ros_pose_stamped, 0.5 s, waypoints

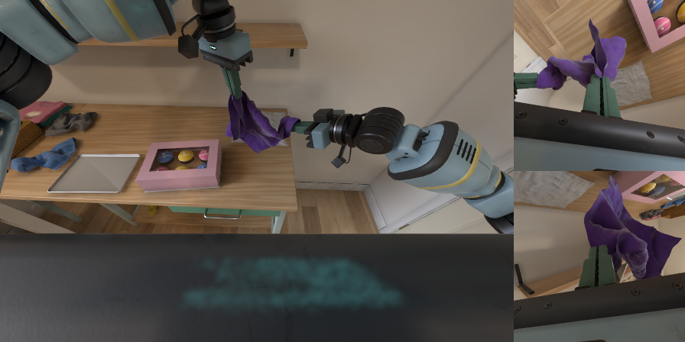R 493 -107 263, 62 66 -42, -74 67 -4, 2. L 502 52 360, 9 -14 -99, 68 73 -4, 2. Base. Head 0 52. Camera 90 0 573, 62 0 -79, 0 -100 0
right_pose: {position: {x: 0.4931, y: -0.1066, z: 0.2627}, orientation: {x: -0.350, y: 0.767, z: 0.201, w: 0.498}}
right_gripper: {position: 0.0019}
left_pose: {position: {x: 0.5017, y: 0.0519, z: 0.3602}, orientation: {x: 0.366, y: 0.927, z: -0.049, w: 0.068}}
left_gripper: {position: 0.0020}
base: {forward: 0.0000, left: 0.0000, turn_left: 0.000}
head: {pan: 0.000, tilt: 0.908}

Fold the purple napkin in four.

right_pose: {position: {x: 0.4935, y: -0.1204, z: 0.2987}, orientation: {x: -0.472, y: 0.766, z: 0.214, w: 0.381}}
right_gripper: {position: 0.0049}
left_pose: {position: {x: 0.5036, y: 0.0669, z: 0.3384}, orientation: {x: 0.474, y: 0.868, z: -0.084, w: 0.121}}
left_gripper: {position: 0.0012}
base: {forward: -0.0005, left: 0.0000, turn_left: 0.000}
head: {pan: -0.001, tilt: 0.908}
